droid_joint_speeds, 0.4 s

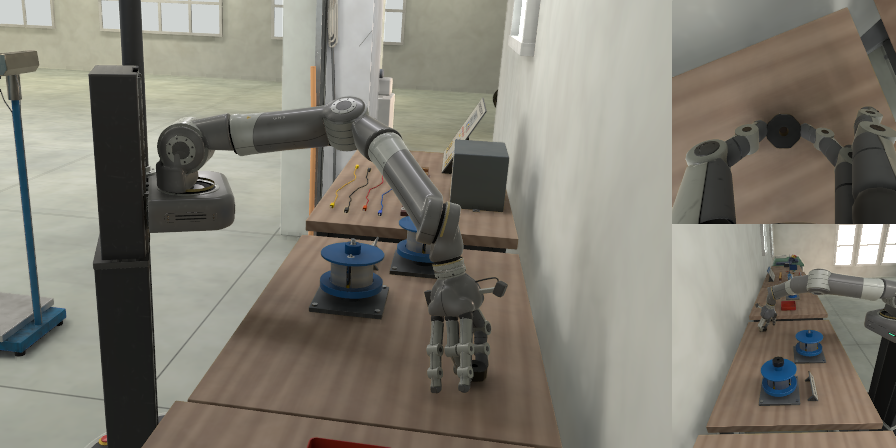R joints 16 76 -63 74 66 59 35, 561 -591 858, 22 -31 -93, -77 -64 3, 40, tips 0 -33 175, 30 104 173, 0 30 178, -30 100 175. Torso joints 781. Base. Camera -3 -1668 1508, 24 92 -31, 97 -24 4

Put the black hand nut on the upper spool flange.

[-0.21, -0.45, -0.04, 0.46, -0.14, 0.12, -0.56, 0.83, 0.000, 0.000, 0.000, 0.000, 0.000, 0.000, 0.000, 0.000, 0.000, 0.000, 0.004, -0.003, 0.002, 0.000, 0.000, 0.000]
